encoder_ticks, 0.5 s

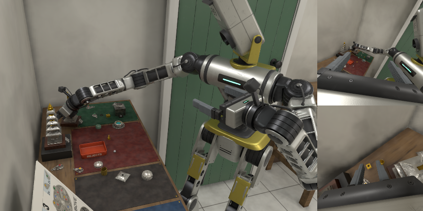R joints 22 60 -15 70 -158 59 58, 489 -671 76, 40 -61 -68, -84 -55 0, 34. L joints 59 31 -20 92 -50 84 -35, 420 88 441, -25 -97 -7, -96 24 12, 110. Torso joints 421. Base. Camera 1032 393 750, -69 -56 -46, -65 76 6
2297,2725,1874,2839,250,2717,2713,34,2716,2400,1821,3099,1482,3005,1648,110,421,0,0,2048

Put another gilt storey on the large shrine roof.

2423,2669,1738,2649,242,2604,2710,38,2713,2401,1822,3101,1482,3005,1646,110,423,0,0,2048
